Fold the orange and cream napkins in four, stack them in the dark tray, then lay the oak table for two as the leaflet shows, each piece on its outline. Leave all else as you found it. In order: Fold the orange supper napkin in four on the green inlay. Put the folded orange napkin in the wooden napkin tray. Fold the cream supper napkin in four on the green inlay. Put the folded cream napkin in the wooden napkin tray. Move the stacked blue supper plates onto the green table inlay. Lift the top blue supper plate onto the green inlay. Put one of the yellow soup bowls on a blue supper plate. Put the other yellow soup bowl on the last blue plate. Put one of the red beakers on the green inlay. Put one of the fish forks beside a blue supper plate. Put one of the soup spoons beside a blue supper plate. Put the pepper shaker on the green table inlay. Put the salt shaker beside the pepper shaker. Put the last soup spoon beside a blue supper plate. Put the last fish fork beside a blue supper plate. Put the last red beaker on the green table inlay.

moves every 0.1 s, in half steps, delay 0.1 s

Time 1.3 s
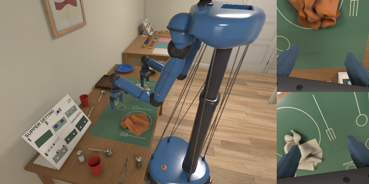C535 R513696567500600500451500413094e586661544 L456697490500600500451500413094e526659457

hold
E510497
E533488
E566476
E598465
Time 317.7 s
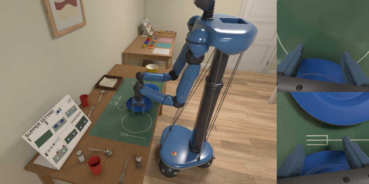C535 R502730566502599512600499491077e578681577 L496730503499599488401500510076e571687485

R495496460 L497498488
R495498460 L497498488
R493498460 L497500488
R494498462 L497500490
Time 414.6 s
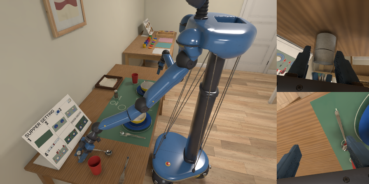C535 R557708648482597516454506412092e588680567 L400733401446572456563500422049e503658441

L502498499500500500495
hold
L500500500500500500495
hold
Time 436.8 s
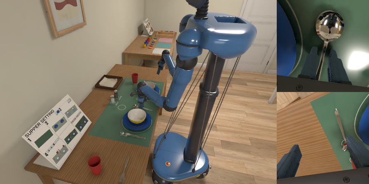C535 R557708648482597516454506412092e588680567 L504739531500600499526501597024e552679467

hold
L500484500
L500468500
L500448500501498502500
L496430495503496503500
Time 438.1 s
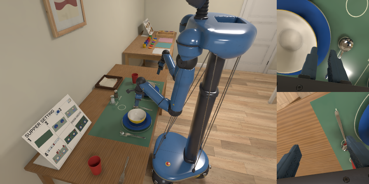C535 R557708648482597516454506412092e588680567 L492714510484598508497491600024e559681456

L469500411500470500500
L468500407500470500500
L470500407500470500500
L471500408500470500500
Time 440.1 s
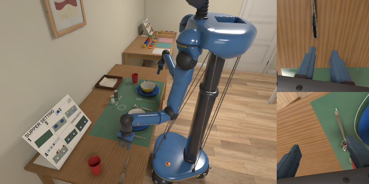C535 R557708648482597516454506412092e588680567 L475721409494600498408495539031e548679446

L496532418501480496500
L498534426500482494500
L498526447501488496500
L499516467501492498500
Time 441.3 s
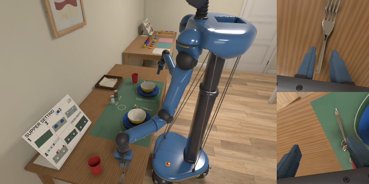C535 R557708648482597516454506412092e588680567 L474731387500600500402500521031e538676435

L498518501498500501496
L499520498
L499522498500500500494
L498520499
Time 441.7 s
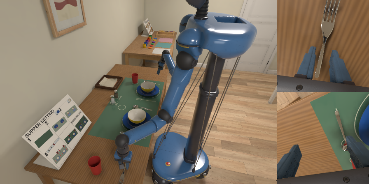C535 R557708648482597516454506412092e588680567 L474735387500600499402500521031e538676435

L498518499
L498514501
L500508500
L500504500
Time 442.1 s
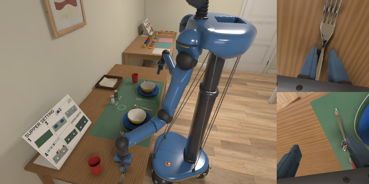C535 R557708648482597516454506412092e588680567 L473739387500600500402500521025e537675435

hold
hold
hold
L500498500500502500476
hold
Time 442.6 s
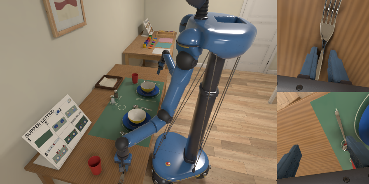C535 R557708648482597516454506412092e588680567 L473740387500600499402500521025e537675435

hold
hold
hold
hold
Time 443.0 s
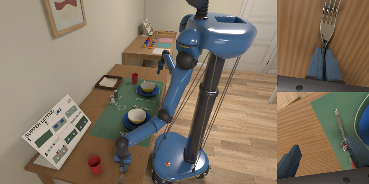C535 R557708648482597516454506412092e588680567 L473740387500600499402500521008e537675435

hold
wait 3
L502490506
L502478514500502500500
L501464527501506502500
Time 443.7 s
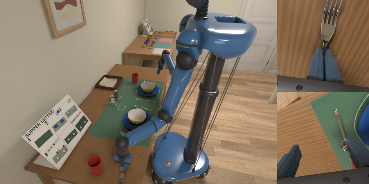C535 R557708648482597516454506412092e588680567 L474738388500600499402500522007e538676435

L503454541502508499500
L502458553502512499500
L498464561500518500500
L496470568500520500500
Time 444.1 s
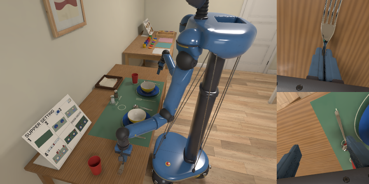C535 R557708648482597516454506412092e588680567 L474729398499600500404500529007e541677439

L492474571502518499500
L491478575502518499500
L492478577502520499500
L491480581502520499500
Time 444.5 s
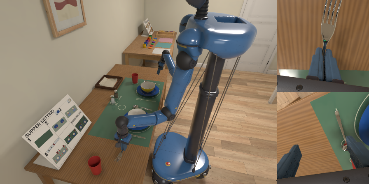C535 R557708648482597516454506412092e588680567 L472723414500600500410500543007e544679445

L491482581500518500500
L493486581500518500500
L495486580502518499500
L496486578502520499500
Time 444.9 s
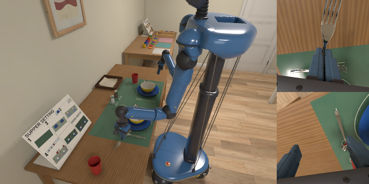C535 R557708648482597516454506412092e588680567 L470720432500600500417500556007e546679449

L498488577502522499500
L498488577500522500500
L498488577500522500500
L498490577502522499500
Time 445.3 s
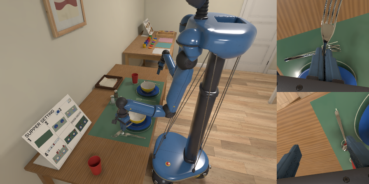C535 R557708648482597516454506412092e588680567 L470717450500600499428500569007e547680452

L499490579502522501500
L499490579502522501500
L501490579500522500500
L503490578500522500500
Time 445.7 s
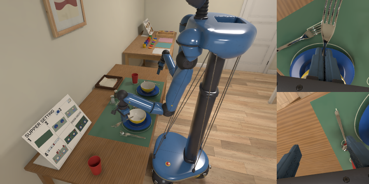C535 R557708648482597516454506412092e588680567 L469715467500600500441500581007e546679455

L503492578502524499500
L506494577502524499500
L510496576500522500500
L514496575500522500500
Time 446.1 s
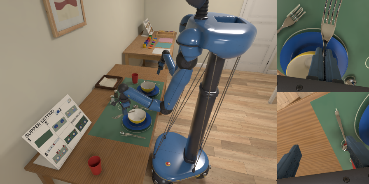C535 R557708648482597516454506412092e588680567 L470713483500600500454500589007e543679459

L518496574502522499500
L520498573502520499500
L524500572502520499500
L528502573500520500500
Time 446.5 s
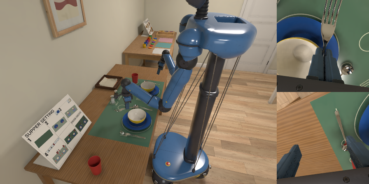C535 R557708648482597516454506412092e588680567 L475713501500600500472500596007e541678464

L531502575500518500500
L531502575502518499500
L532502572502518499500
L536504571500518500500
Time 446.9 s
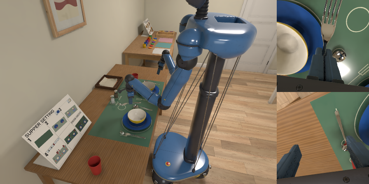C535 R557708648482597516454506412092e588680567 L481714518500600500486500599007e541677469

L538504571500520500500
L539506568502520499500
L539506566502518499500
L538506564502518499500
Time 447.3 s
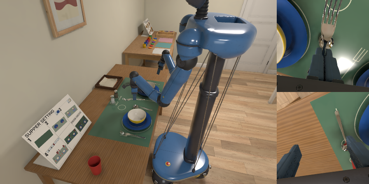C535 R557708648482597516454506412092e588680567 L490715534500600500501500600007e541676475

L540506564502518499500
L544510563500516500500
L546512562500514500500
L552518561502512499500
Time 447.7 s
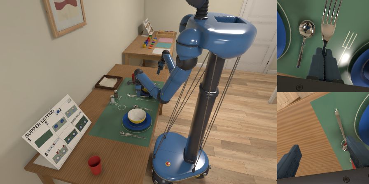C535 R557708648482597516454506412092e588680567 L499717548500600500514500599007e542674482

L558524559502510499500
L555532549500510500500
L550538538500510500500
L539548522502508499500
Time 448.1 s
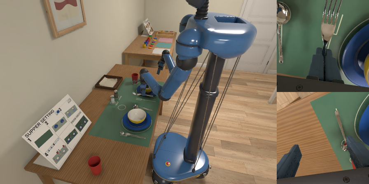C535 R557708648482597516454506412092e588680567 L510723559500600500521500598007e545672488

L527552509
L515544502
L508530500
L504514499
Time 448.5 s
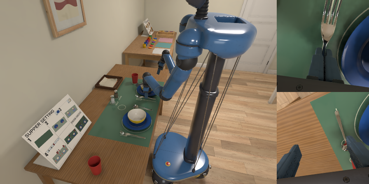C535 R557708648482597516454506412092e588680567 L517734562501600500525500597007e547672489

L500504500
hold
hold
L500502500
L500504500
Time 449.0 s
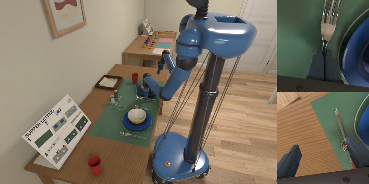C535 R557708648482597516454506412092e588680567 L517735563501600500525500597007e547672489

L500508500501502502500
L500510500
L502512499
L500512500
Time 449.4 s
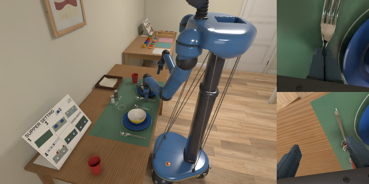C535 R557708648482597516454506412092e588680567 L517737563500600500526500597007e547672489

L500510500
L500506500
hold
hold
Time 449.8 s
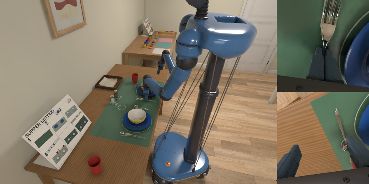C535 R557708648482597516454506412092e588680567 L517739563500600500526500597007e547672489

L500500500500500500510
L500500500500500500506
hold
hold
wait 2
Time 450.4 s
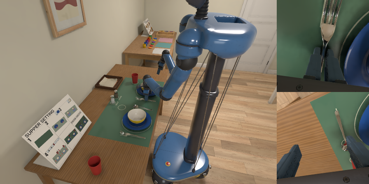C535 R557708648482597516454506412092e588680567 L517739563500600500526500597013e547672489

L500500500500500500507
hold
hold
hold
L500498500500500500504
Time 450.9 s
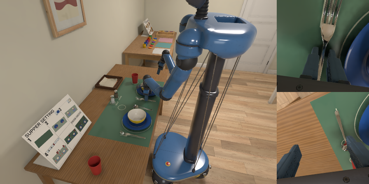C535 R557708648482597516454506412092e588680567 L517740563500600500526500597020e547672489

hold
hold
hold
L499486498
L499468498
